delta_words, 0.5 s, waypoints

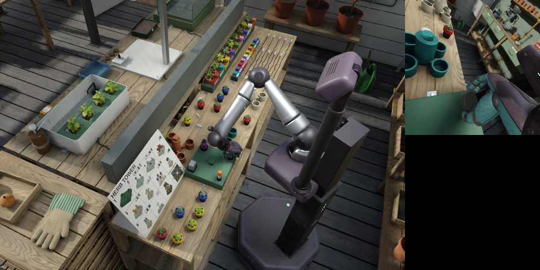R 186 1390 1067, 0 100 -1, 90 0 44, 55, tips 15 12 124, 24 81 125, 7 82 125, -10 42 63, -22 40 57. Base. Camera 1461, 2 75 66, 100 -3 0

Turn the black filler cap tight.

R left 1 ccw 68 open 1t500499500i500501500m500501500r500499503l501500502 B500500500
